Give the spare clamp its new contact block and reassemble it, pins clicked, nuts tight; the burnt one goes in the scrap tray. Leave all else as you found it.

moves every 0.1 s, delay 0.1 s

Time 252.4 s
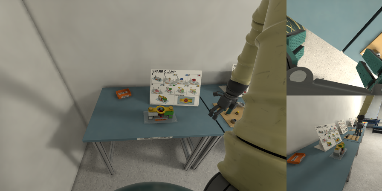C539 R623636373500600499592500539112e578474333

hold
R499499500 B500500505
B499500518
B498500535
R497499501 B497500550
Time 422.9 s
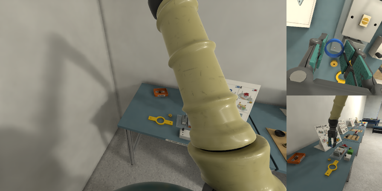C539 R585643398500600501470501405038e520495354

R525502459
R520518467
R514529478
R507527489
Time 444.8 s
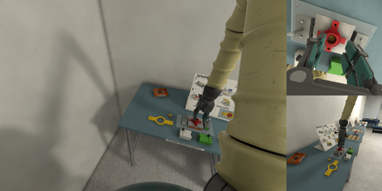C539 R598647376500600500595500470041e572477339

R521502458
R518507463
R512511476
R506511489
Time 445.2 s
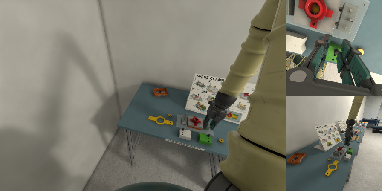C539 R606647359500600501595500470025e584474331

R501506496
R499502499
hold
hold
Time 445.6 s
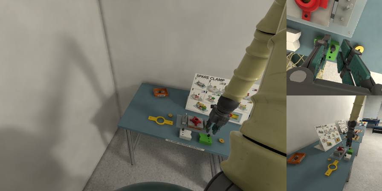C539 R608650356500600500595500470025e588476332

R501505500
R501512500
R500517500
R500517500
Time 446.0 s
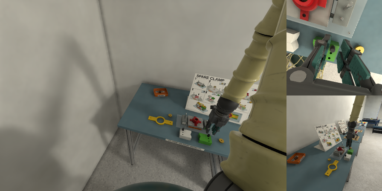C539 R608653356500600500595500470025e590478334

R500514499
R500509500
hold
hold
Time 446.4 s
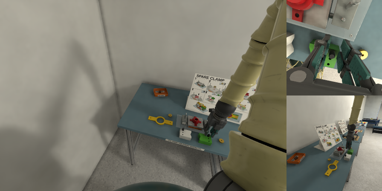C539 R608659356500600500595500470025e593483338

hold
R499500499500500500484
hold
hold
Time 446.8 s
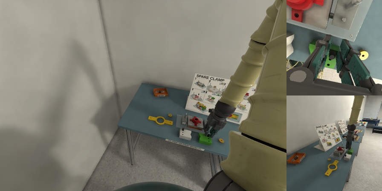C539 R608659356500600500595500470014e593483338

hold
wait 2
R500497500500500500490
R500494500
R499491500
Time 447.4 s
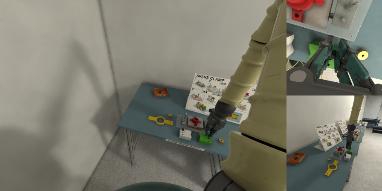C539 R608659356500600500595500470013e593483338

R499490499
R500488499
R500485500
R499479504
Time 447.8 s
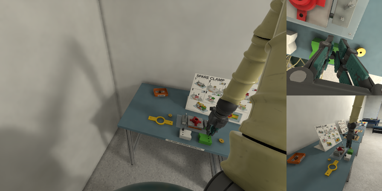C539 R608654356500600500595500470013e591480335

R497473509
R493472524e466486495
R489476538e462493505
R487487549499500500500
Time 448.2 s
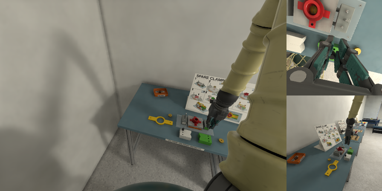C539 R606643364500600500595500470013e581473331

R488498552
R488508550
R489513545
R492516532
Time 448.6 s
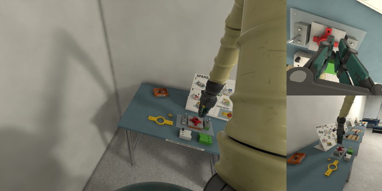C539 R601643385500600499595499470013e569477340

R495516519
R498513507
R500508501
hold
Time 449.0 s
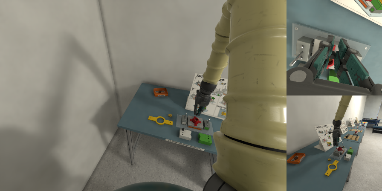C539 R599649392500600499595499470013e568484347

R499501499
hold
hold
R499502500
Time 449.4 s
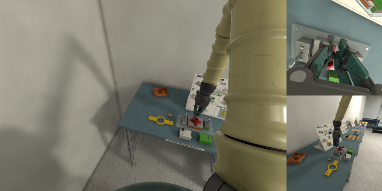C539 R599650392500600500595500470013e569485348

R499505499
R499506499
R499505500
R500504500
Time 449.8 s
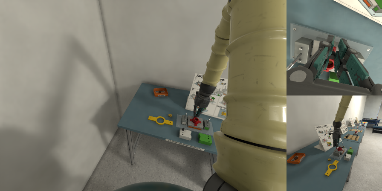C539 R599652392500600500595500470013e569486349

R500505499
R499506499
R499507499
R499508499
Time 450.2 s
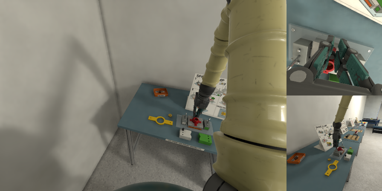C539 R599654392501600500595499470013e570487350

R499508499
R499509499
R499509499
hold
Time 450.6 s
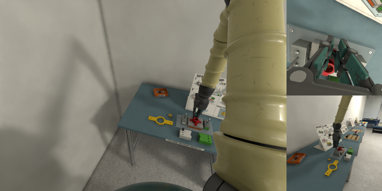C539 R599656392501600499595499470013e571489351

hold
R499502499
R499499499
R499498499
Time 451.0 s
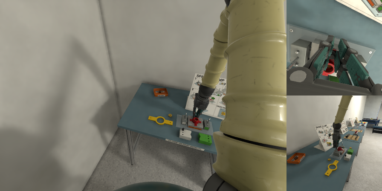C539 R599656392501600500595499470013e571489351

hold
hold
R499499499
hold
hold
hold
R499499499500500500500
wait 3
R499499499500500500511
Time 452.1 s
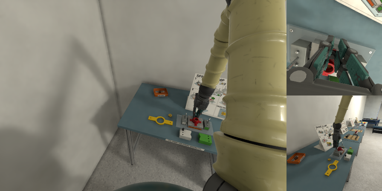C539 R599656392501600500595499470013e571488351

hold
R500499500
hold
R500499500
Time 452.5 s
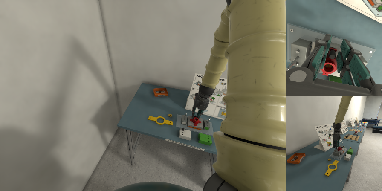C539 R599656392501600500595499470024e571488351

R499494500
R499488499
R499485499
R498485498
